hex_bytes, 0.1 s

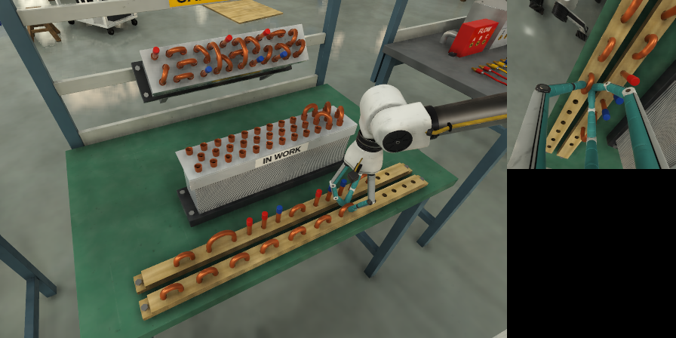R 261 598 481, 0 100 0, -46 0 89, 9, tips 0 -19 200, 5 3 200, -6 4 200. Base. Camera 620, 2 70 71, 100 -2 0

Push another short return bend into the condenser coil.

8037EA7D5800800800FFF8008008008008008008097F27FE800800800
